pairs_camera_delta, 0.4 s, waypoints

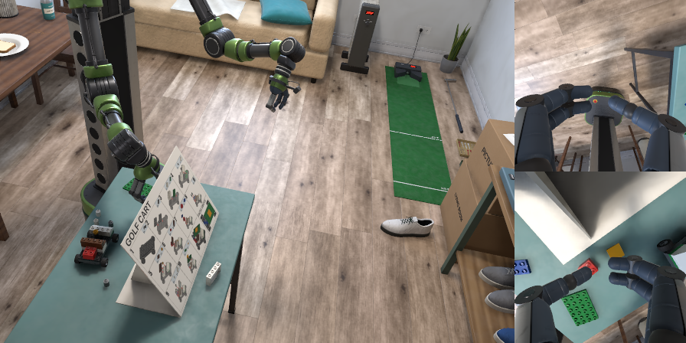R -354 90 1487, -3 87 49, -63 36 -69, 20, tips 0 -19 130, 12 18 130, -12 18 131. L 71 -239 1746, -10 76 64, -52 51 -69, 20, tips 0 19 129, 12 -18 131, -12 -18 131. Base. Camera 1142, 10 -76 -64

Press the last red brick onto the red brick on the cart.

R: position x=-5 y=+2 z=+50 rotation rx=+10.3 ry=+8.5 rz=+11.0 grip=+1 thumb thumb_x=+0 thumb_y=+0 thumb_z=-1 index index_x=+0 index_y=+0 index_z=+0 middle middle_x=+0 middle_y=+0 middle_z=+0 | L: position x=+0 y=+0 z=+0 grip=+1 thumb thumb_x=+0 thumb_y=+0 thumb_z=+0 index index_x=+0 index_y=+0 index_z=+0 middle middle_x=+0 middle_y=+0 middle_z=+0 | base forward=+0 left=+0 turn_left=+0.0
